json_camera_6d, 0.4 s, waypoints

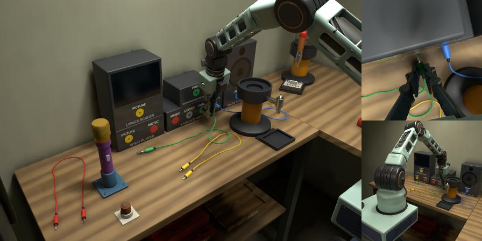R 107 -36 1208, -4 71 71, 80 -40 45, 14. Base. Camera 671, -1 -85 -53
{"arm": {"position": [0.107, -0.036, 1.208], "rotation": [-0.597, -0.585, 0.549, 0.801, -0.399, 0.446], "gripper": 0.014}, "base": [0.000, 0.000, 0.000]}

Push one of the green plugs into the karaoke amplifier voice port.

{"arm": {"position": [0.100, -0.041, 1.215], "rotation": [-0.595, -0.592, 0.544, 0.802, -0.395, 0.448], "gripper": 0.007}, "base": [0.000, 0.000, 0.000]}
